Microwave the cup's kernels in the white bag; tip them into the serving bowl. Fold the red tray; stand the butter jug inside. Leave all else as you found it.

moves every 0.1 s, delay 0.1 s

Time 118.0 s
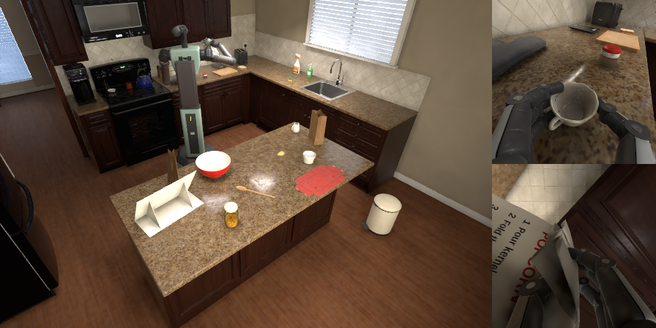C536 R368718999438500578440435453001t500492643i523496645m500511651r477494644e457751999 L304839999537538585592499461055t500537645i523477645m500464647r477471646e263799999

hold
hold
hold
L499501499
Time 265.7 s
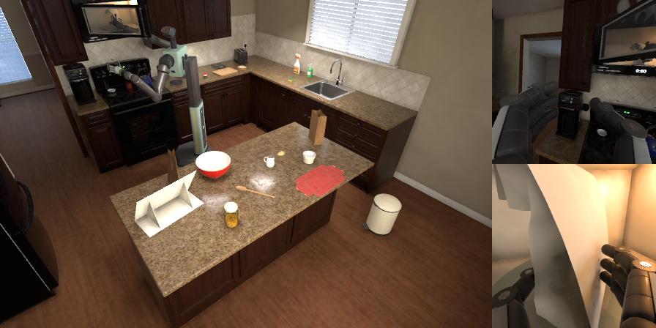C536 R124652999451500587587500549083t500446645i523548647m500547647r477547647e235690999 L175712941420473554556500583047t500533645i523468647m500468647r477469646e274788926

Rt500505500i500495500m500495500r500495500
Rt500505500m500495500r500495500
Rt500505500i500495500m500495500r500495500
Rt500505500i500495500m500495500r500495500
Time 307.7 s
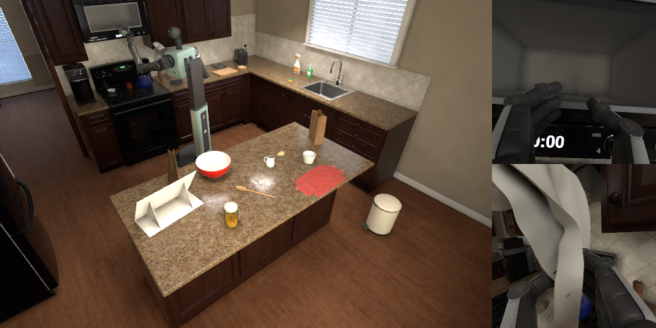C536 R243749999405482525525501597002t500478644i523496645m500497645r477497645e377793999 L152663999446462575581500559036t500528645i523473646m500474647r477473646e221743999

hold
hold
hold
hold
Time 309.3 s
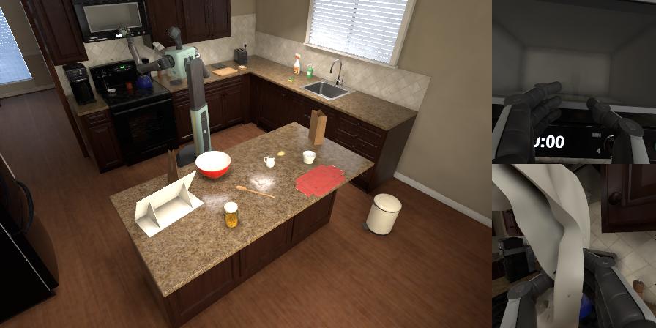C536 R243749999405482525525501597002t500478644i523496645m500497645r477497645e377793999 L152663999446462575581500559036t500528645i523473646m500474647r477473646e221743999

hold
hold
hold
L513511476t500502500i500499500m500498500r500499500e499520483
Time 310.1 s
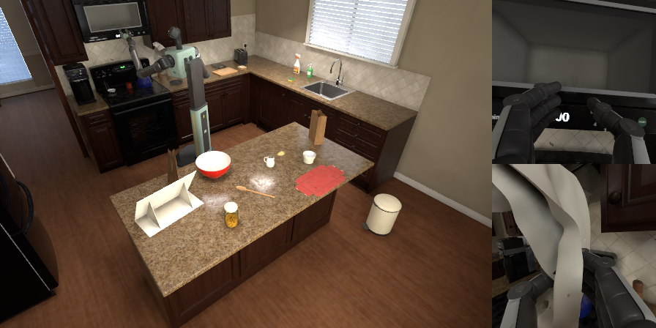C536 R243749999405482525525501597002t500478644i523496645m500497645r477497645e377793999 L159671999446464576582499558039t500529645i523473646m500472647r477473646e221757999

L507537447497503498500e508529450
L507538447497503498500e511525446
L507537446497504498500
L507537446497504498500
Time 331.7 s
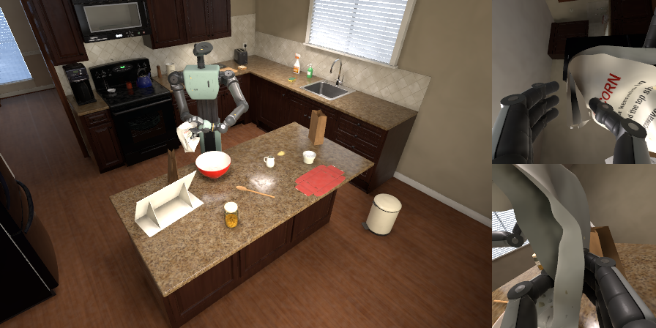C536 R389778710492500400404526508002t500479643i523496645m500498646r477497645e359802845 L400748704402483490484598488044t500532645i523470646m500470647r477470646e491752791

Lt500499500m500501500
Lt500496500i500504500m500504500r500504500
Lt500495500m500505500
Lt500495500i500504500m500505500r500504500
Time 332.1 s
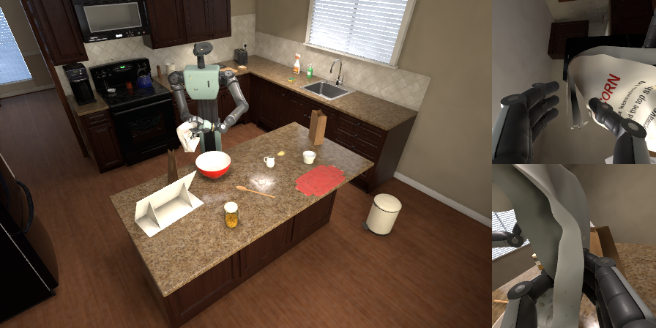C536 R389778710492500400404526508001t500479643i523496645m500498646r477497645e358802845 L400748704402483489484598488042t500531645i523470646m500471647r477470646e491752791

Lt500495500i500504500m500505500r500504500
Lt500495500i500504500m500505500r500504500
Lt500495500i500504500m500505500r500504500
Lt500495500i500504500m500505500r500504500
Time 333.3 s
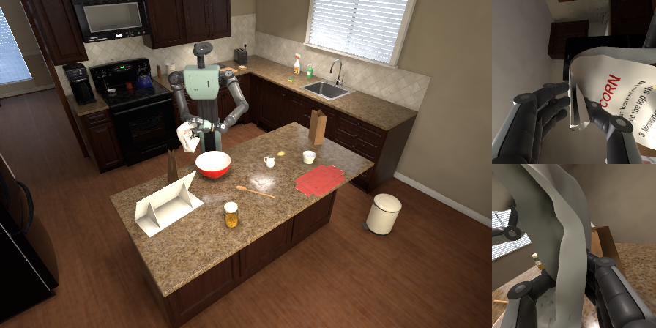C536 R389778710492500400404526508001t500479643i523496645m500498646r477497645e358802845 L400748704402483489484598488010t500515645i523484646m500488647r477484646e491752791

Lt500495500i500504500m500506500r500504500
Lt500495500i500505500m500506499r500504500
Lt500495500i500505500m500507499r500504500
Lt500498499i500505500m500503499r500504500
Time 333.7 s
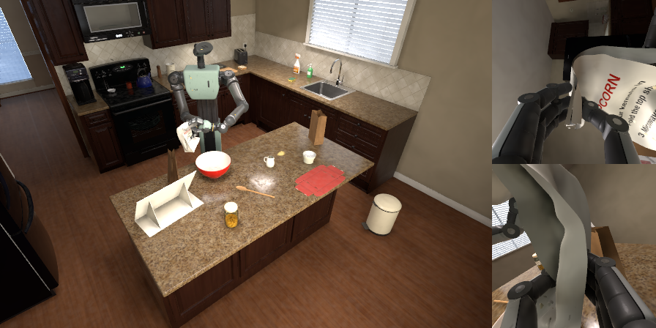C536 R389778710492500400404526508001t500479643i523496645m500498646r477497645e358802845 L400748704402483489484598488002t500511646i523489647m500492648r477489646e491752791

Li500505500r500504500
Li500506499r500504500
Li500506500r500505500
Li500506500r500505500
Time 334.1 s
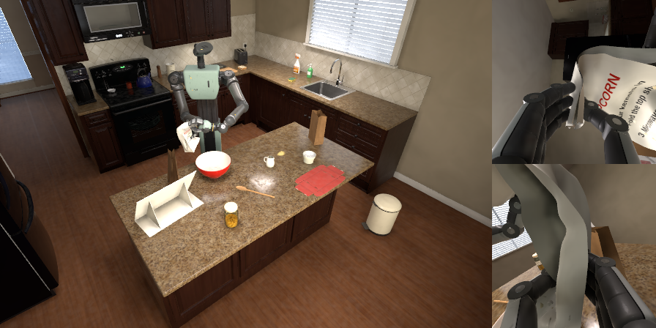C536 R389778710492500400404526508001t500479643i523496645m500498646r477497645e358802845 L400748704402483489484598488002t500512646i523493647m500492648r477493646e491752791

Lr500505500
Lt500495498i500502498m500504498r500501499
Lt500491497i500504498m500507498r500502499
Lt500488495i500505497m500509497r500503498
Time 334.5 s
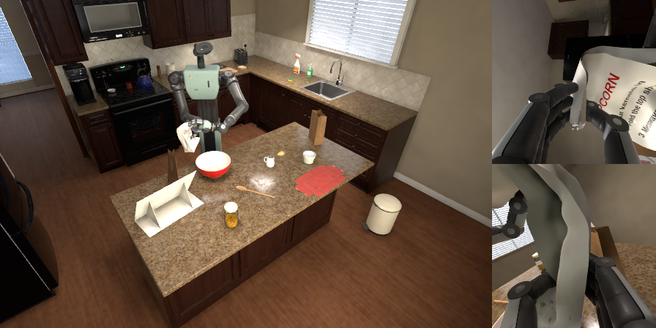C536 R389778710492500400404526508001t500479643i523496645m500498646r477497645e358802845 L400748704402483489484598488002t500512646i523497648m500492648r477498647e491752791

Lt500488495
hold
hold
hold
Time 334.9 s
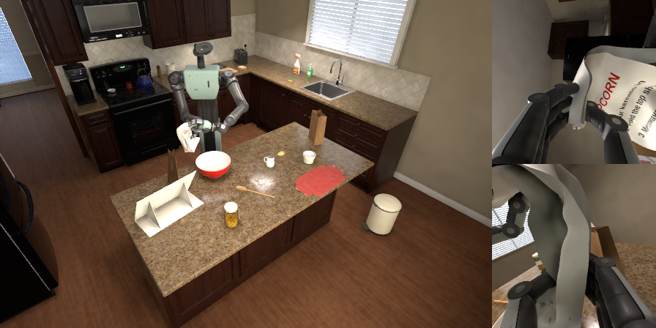C536 R389778710492500400404526508001t500479643i523496645m500498646r477497645e358802845 L400748704402483489484598488001t500511646i523498646m500492648r477500645e491752791

hold
R498499501500500501500 L500499502499499499500
R497500501501500506500 L505499502496498497500
R496502501501501511500e493500493 L510499501494497495500
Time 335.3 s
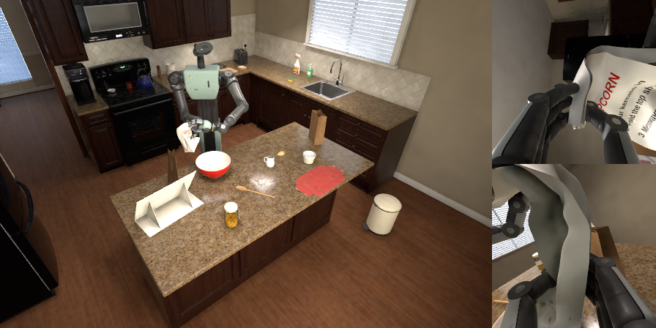C536 R389778710492500400404525508001t500479643i523496645m500498646r477497645e358802845 L400748704402483489484598487001t500511645i523498646m500492648r477500645e491752791

R496503501501501514500e491500492 L512499501493496494500
R496503501501501515500 L512501502493496493500
R496502501501501514500 L512502503493496494500
R496502502501501514500 L512502502493495494500
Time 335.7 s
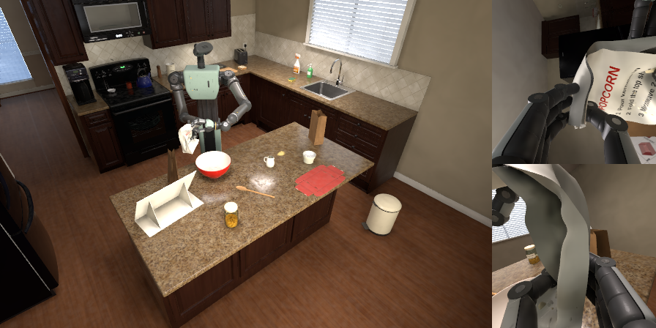C536 R388780710490500400401506510001t500479643i523496645m500498646r477497645e355802843 L405749703402490485494597477001t500510645i523499646m500492648r477500645e497750793

R495502502501501515500 L512504502494495494500
R495502501502501515500 L512504503494495494500
R495503501502501514500 L511506503494494494500e515497508
R496503501501501515500 L510507502494494493500
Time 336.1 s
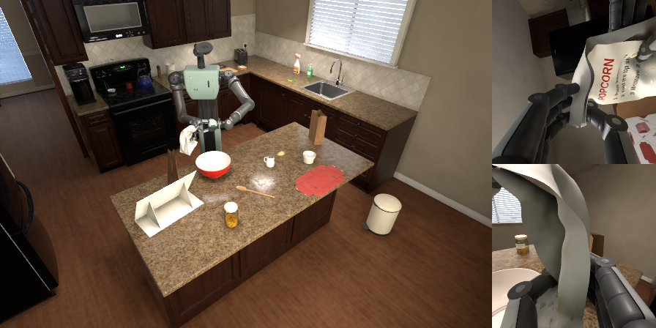C536 R386781710489500401402484511001t500479643i523496645m500498646r477497645e352802841 L411751704402497478504595468001t500510645i523499646m500492648r477500645e504750796

R496503501501501515500 L509507503495494493500
R495502501501501514500 L509508503496493494500
R495502501502501514500 L508509503496493494500
R495503501502500514500e491498493 L507510503496493494500
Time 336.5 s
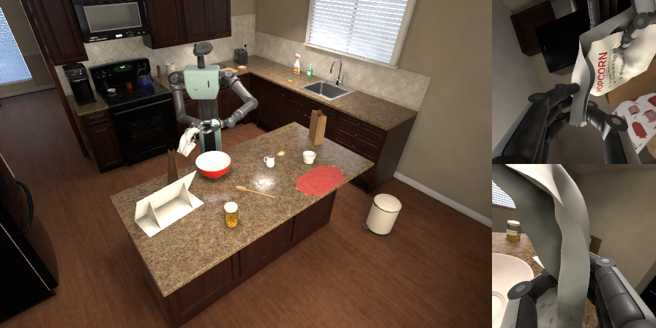C536 R385783710487500401408462512001t500479643i523496645m500498646r477497645e350802840 L416755704405504469517591462001t500510645i523499646m500492648r477500645e511749801

R495504502502500514500e490498493 L506511503497493494500
R493505503502501515500 L505514504498493494500
R494505503502501515500 L504514504498493493500
R493504502501501514500 L503515504498493493500
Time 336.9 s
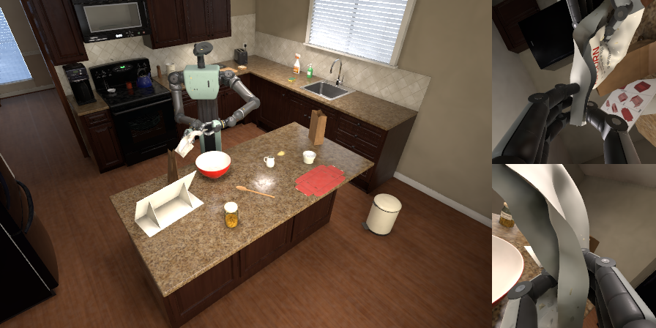C536 R383785710486501401419442511001t500479643i523496645m500498646r477497645e346802838 L419760704410511459529587460001t500510645i523499646m500492648r477500645e515751806

R494504502501501514500 L502515504498493494500
R494505503502501514500 L500516504499493494500
R494505503502501514500 L499516504499493493500
R494504502502501514500 L499515504499493493500
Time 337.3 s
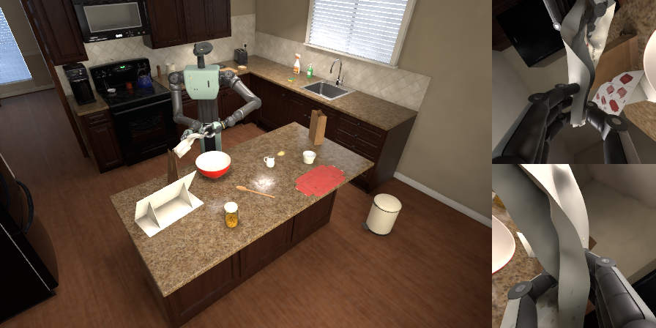C536 R381788711484500401434426510001t500479643i523496645m500498646r477497645e343801838 L421768705416518449541582461001t500510645i523499646m500492648r477500645e518752809

R495502502502501514500 L499514504500493493500
R495502502502501515500 L499514504501492493500
R495501502502501515500 L498514504502492493500
R496501502502501514500e494498493 L496514504502493493500
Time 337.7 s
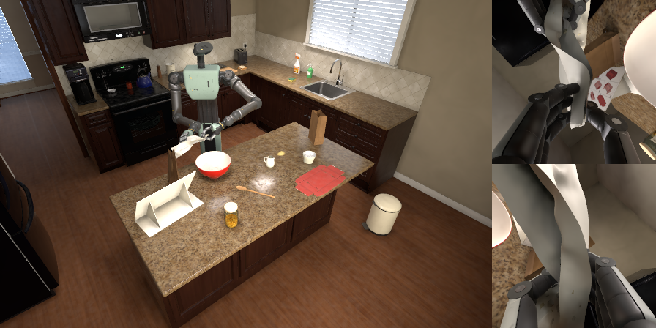C536 R379789711483500402452412508001t500479643i523496645m500498646r477496645e341801837 L421775706425527440554577466001t500510645i523499646m500492648r477500645e519754811

R496501502503501514500 L495513503502493493500
R496501502503501513500 L495512503502494493500
R497500502501500508500 L496507503501496496500
L498502502
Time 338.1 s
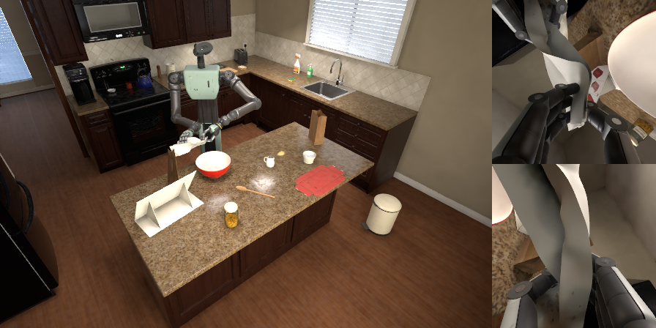C536 R378790712481501402472404505001t500479643i523497645m500498646r477496645e339801835 L420782707434536434565572475001t500510645i523499646m500492648r477500645e518755811

hold
hold
hold
hold
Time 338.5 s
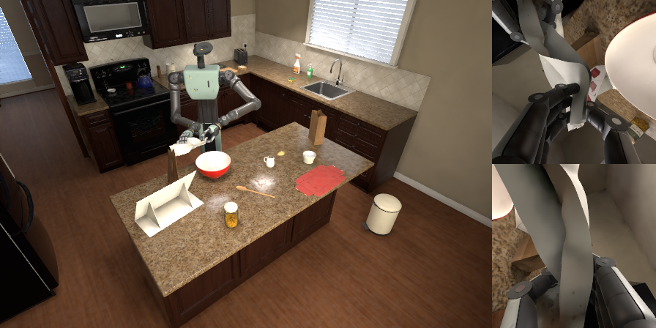C536 R378790712481500402474403505001t500479643i523497645m500498646r477496645e338801835 L419783707435537433566571476001t500510645i523499646m500492648r477500645e518755811

hold
R498498502 L498498501
hold
hold
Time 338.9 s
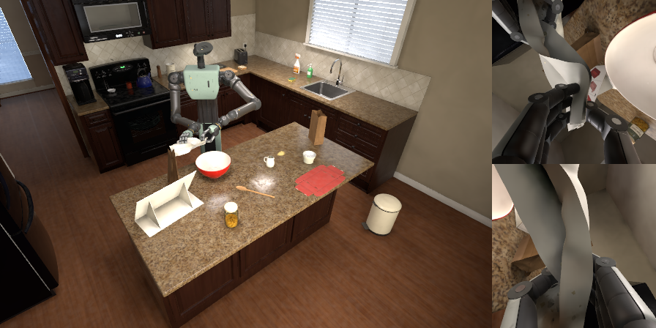C536 R378790712481500402474403505001t500479643i523497645m500498646r477496645e338801835 L419783707435537433566572476001t500510645i523499646m500492648r477500645e518755811

L499499501
hold
hold
hold
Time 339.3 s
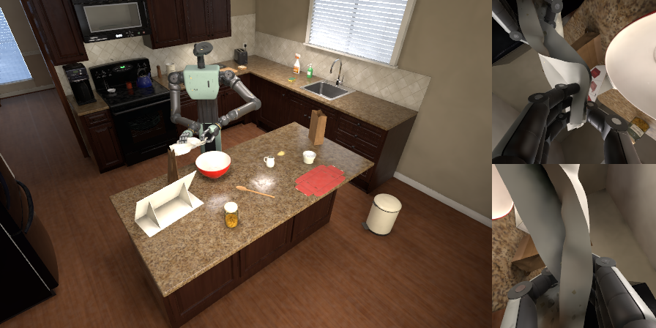C536 R378790712481500402474403505001t500480643i523497645m500498646r477496645e338801835 L419782707435537433566572476001t500510645i523499646m500492648r477500645e518755810

hold
hold
hold
hold
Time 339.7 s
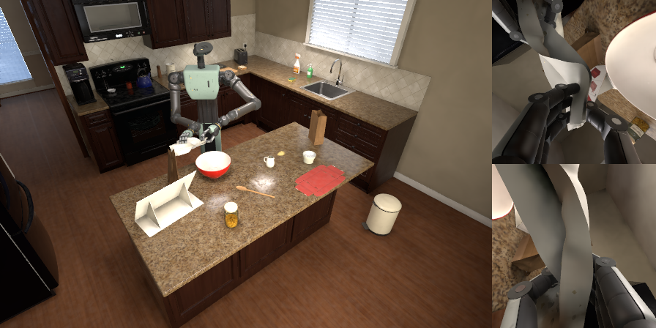C536 R378790712481500402474403505001t500480643i523497645m500498646r477496645e338801835 L419782707435537433566572476001t500510645i523499646m500492648r477500645e518755810

hold
hold
hold
hold
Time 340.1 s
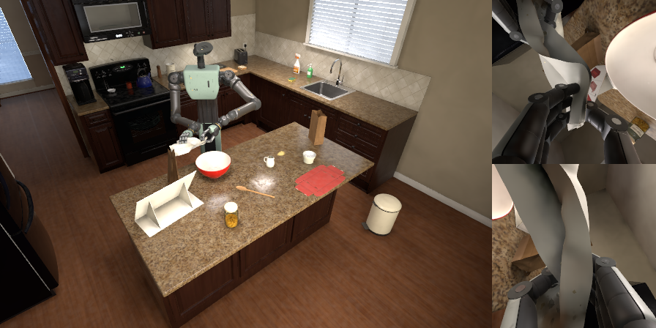C536 R378790712481500402474403505001t500480643i523497645m500498646r477496645e338801835 L419782707435537433566572476001t500510645i523499646m500492648r477500645e518755810

hold
hold
hold
hold
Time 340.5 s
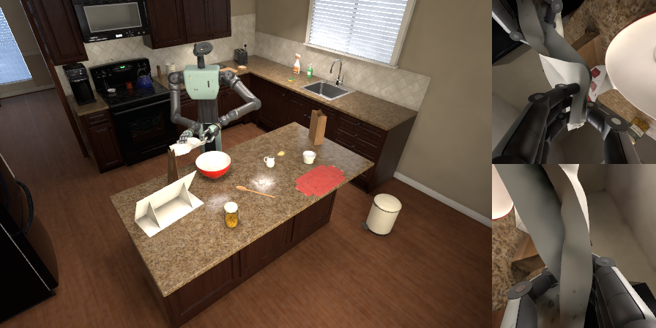C536 R378790712481500402474403505001t500480643i523497645m500498646r477496645e338801835 L419782707435537433566572476001t500510645i523499646m500492648r477500645e518755810

hold
hold
hold
hold
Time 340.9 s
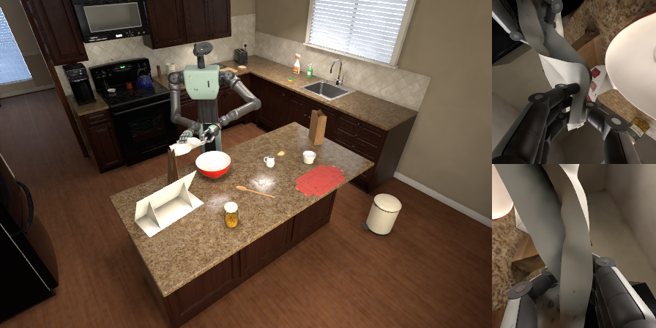C536 R378790712481500402474403505001t500480643i523497645m500498646r477496645e338801835 L419782707435537433566572476001t500510645i523499646m500492648r477500645e518755810

hold
Lm500510496
hold
hold
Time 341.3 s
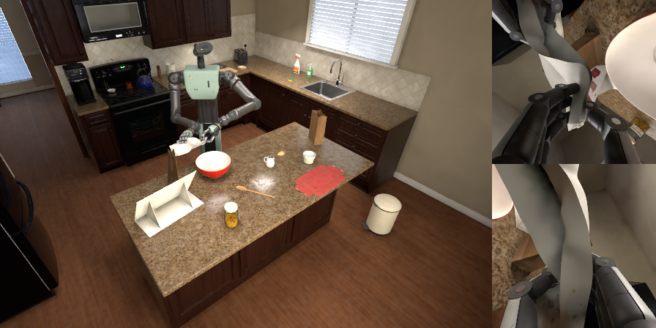C536 R378790712481500402474403505001t500480643i523497645m500498646r477496645e338801835 L419782707435537433566572476001t500510645i523499646m500491648r477500645e518755810

hold
hold
hold
hold
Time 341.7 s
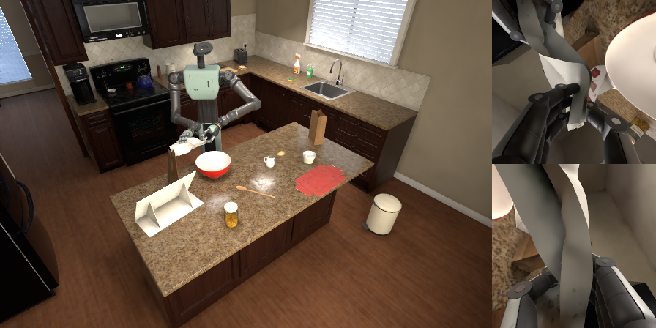C536 R378790712481500402474403505001t500480643i523497645m500498646r477496645e338801835 L419782707435537433566572476001t500510645i523499646m500491648r477500645e518755810

hold
hold
hold
hold
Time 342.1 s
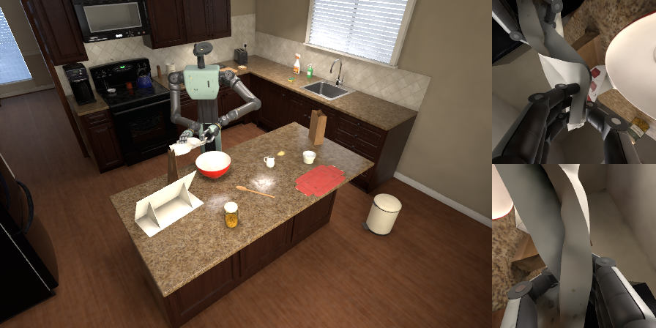C536 R378790712481500402474403505001t500480643i523497645m500498646r477496645e338801835 L419782707435537433566572476001t500510645i523499646m500492648r477500645e518755810

hold
hold
hold
hold
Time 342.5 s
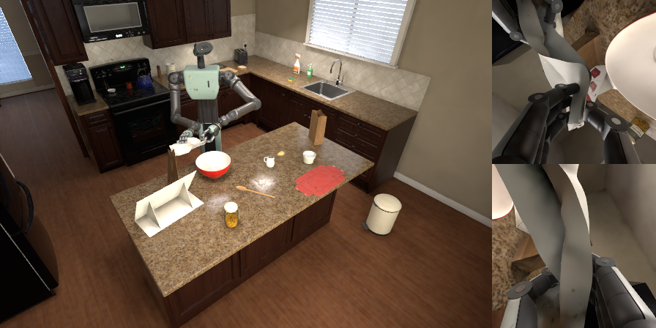C536 R378790712481500402474403505001t500480643i523497645m500498646r477496645e338801835 L419782707435537433566572476001t500510645i523499646m500491649r477500645e518755810

hold
hold
hold
hold
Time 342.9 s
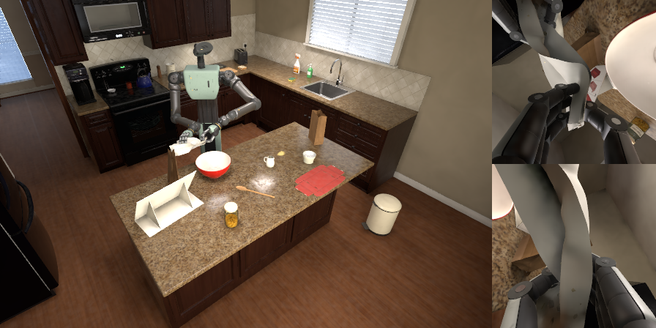C536 R378790712481500402474403505001t500480643i523497645m500498646r477496645e338801835 L419782707435537433566572476001t500510645i523499646m500491649r477500645e518755810

hold
hold
hold
Lt500491496i500502499m500509496r500499500
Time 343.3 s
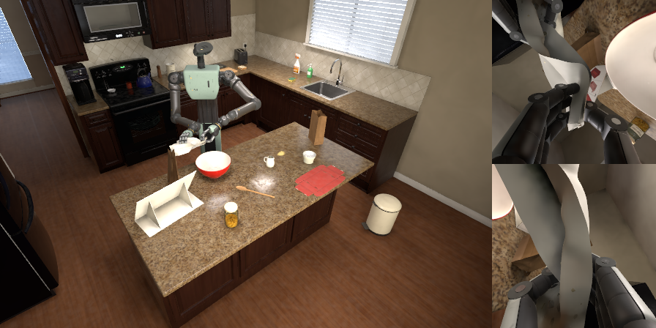C536 R378790712481500402474403505001t500480643i523497645m500498646r477496645e338801835 L419782707435537433566572476001t500510645i523499646m500491649r477500645e518755810

Lt500499498i500494500m500501497r500492501
Lt500509500i500484501m500492498r500483502
Lt500513500i500484500m500488498r500481501
Lt500513501i500485501m500488500
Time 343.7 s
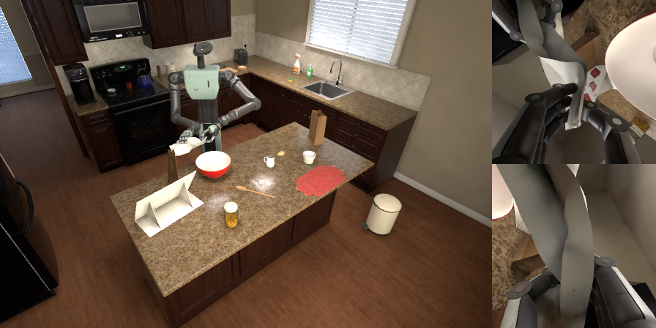C536 R378790712481500402474403505001t500480643i523497645m500498646r477496645e338801835 L419782707435537433566572476003t500511644i523493646m500490647r477493646e518755810

Lt500508500m500493500r500492500
hold
hold
hold
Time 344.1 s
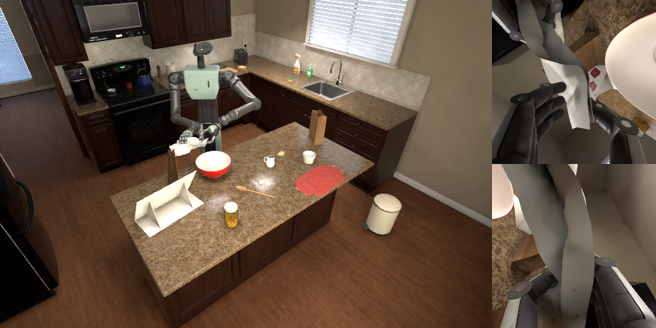C536 R378790712481500402474403505001t500480643i523497645m500499646r477496645e338801835 L419782707435537433566571476026t500522645i523479647m500479646r477479646e518755810

hold
L506496500
L521491497501500500500
L531489495504501503500
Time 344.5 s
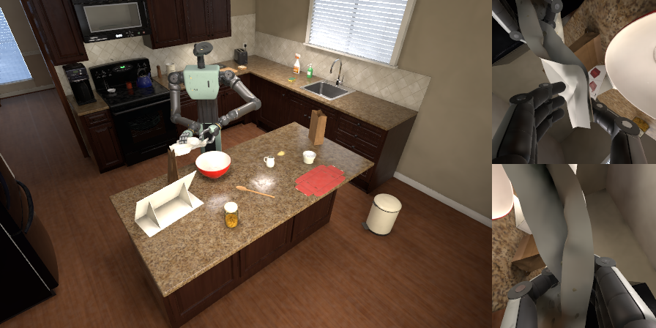C536 R378790712481500402474403505001t500480643i523497645m500499646r477496645e338801835 L420782706435537433566571476027t500523645i523479647m500479646r477479646e518755811

L530491495508503508500
L526494495512505511500
R499499501 L520497496513505512500
L517498497513505512500
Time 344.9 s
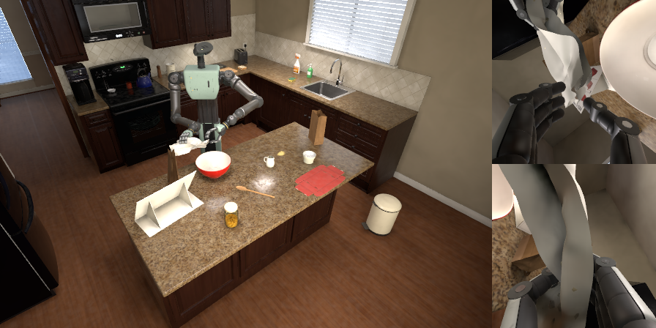C536 R378790712481500402474403505001t500480643i523497645m500499646r477497645e338801835 L432779704431537438559578481027t500523645i523479647m500479646r477479646e522751813

L515499497513505512500
L516498497513505512500
L515499498514505512500
L516499497514505512500
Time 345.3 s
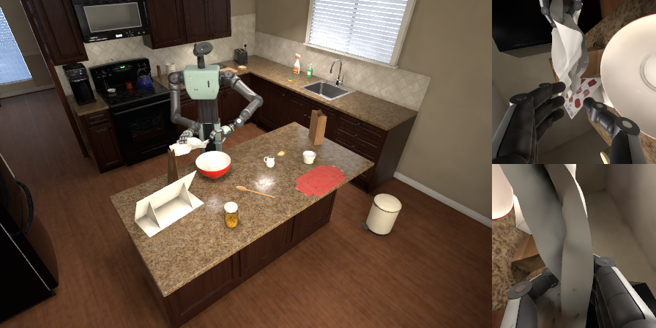C536 R378790712481500402474403505001t500480643i523497645m500499646r477497645e338801835 L441778702419534453540591496027t500523645i523479647m500479646r477479646e521749810

L516499497513505511500
L515499498513505512500
L515500498513505512500
L512499498511504509500
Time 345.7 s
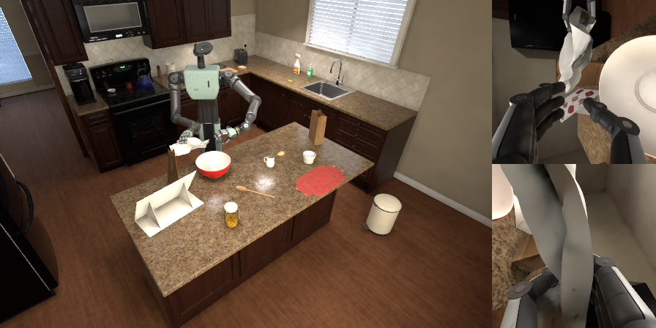C536 R378790712481500402474403505001t500480643i523497645m500499646r477497645e338801835 L448778701410526465523596514027t500523645i523479647m500479646r477479646e516747804

hold
L499498502501501501500
hold
hold
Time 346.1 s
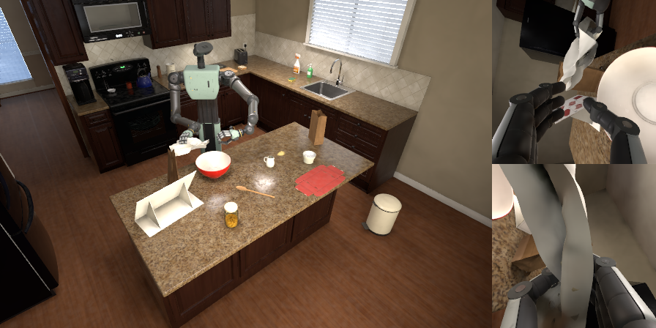C536 R378790712481500402474403505001t500480643i523497645m500499646r477497645e338801835 L451777700407521471515596523027t500523645i523479647m500479646r477479646e512743799

hold
hold
hold
hold
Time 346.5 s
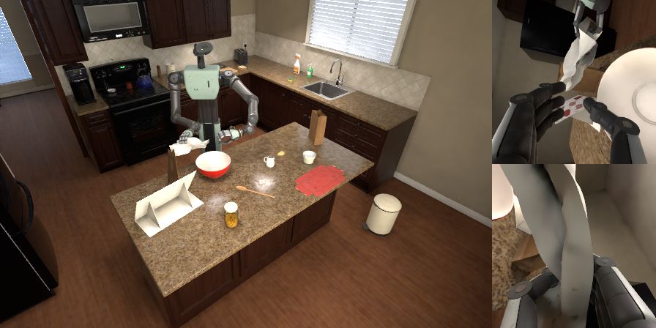C536 R378790712481500402474403505001t500480643i523497645m500499646r477497645e338801835 L452777700407521471515596523027t500523645i523479647m500479646r477479646e512743799

hold
hold
L499499502
hold
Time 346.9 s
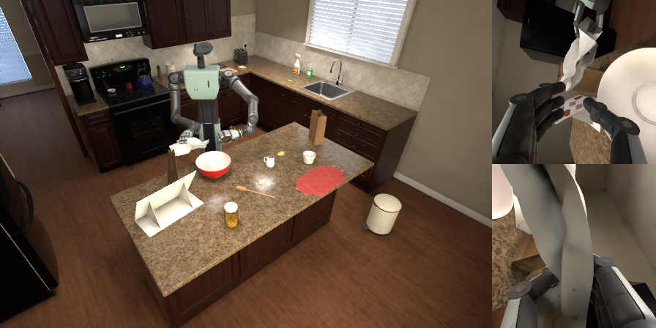C536 R378790712481500402474403505001t500480643i523497645m500499646r477497645e338801835 L451777700407521471515596522027t500523645i523479647m500479646r477479646e512743799

hold
hold
hold
hold
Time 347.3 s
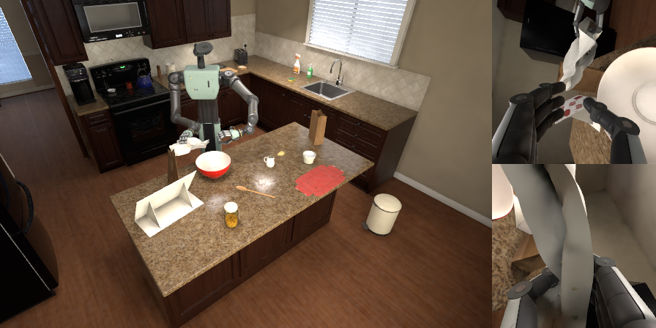C536 R378790712481500402474403505001t500480643i523497645m500499646r477497645e338801835 L452777700407521471515596523027t500523645i523479647m500479646r477479646e512743799

hold
hold
hold
hold
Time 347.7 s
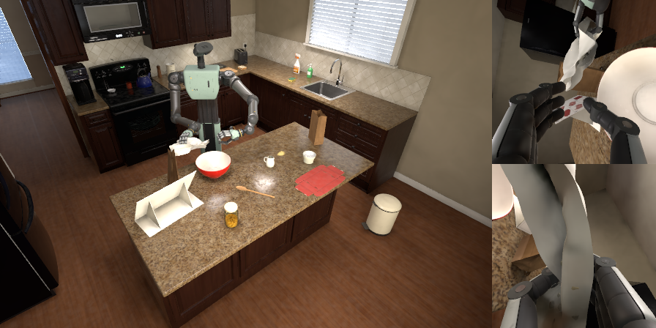C536 R378790712481500402474403505001t500480643i523497645m500499646r477497645e338801835 L452777700407521471515596522027t500523645i523479647m500479646r477479646e512743799

hold
hold
hold
hold
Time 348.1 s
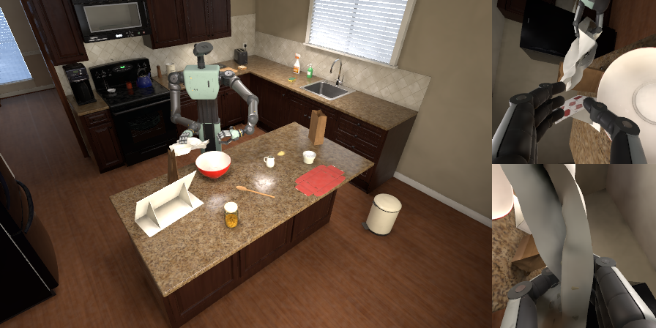C536 R378790712481500402474403505001t500480643i523497645m500499646r477497645e338801835 L452777700407521471515596523027t500523645i523479647m500479646r477479646e512743799

hold
hold
hold
hold
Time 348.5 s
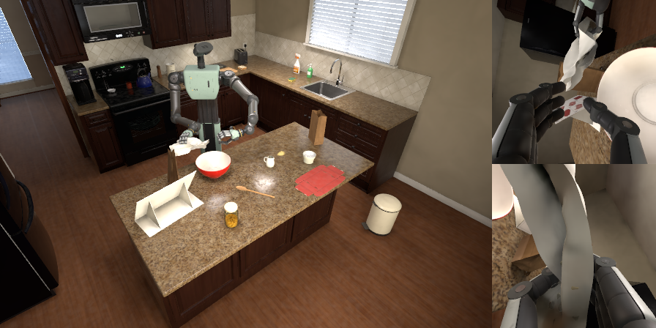C536 R378790712481500402474403505001t500480643i523497645m500499646r477497645e338801835 L452777700407521471515596523027t500523645i523479647m500479646r477479646e512743799

hold
hold
hold
hold
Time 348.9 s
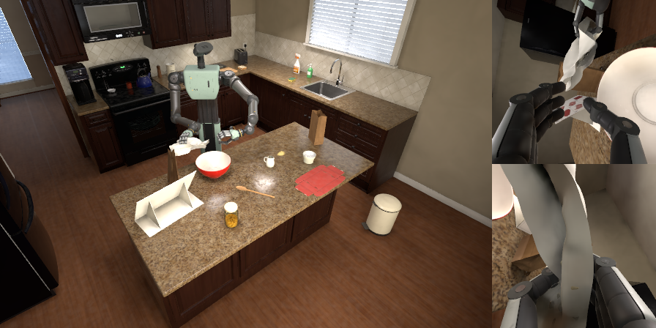C536 R378790712481500402474403505001t500480643i523497645m500499646r477497645e338801835 L452777700407521471515596523027t500523645i523479647m500479646r477479646e512743799

hold
hold
hold
hold
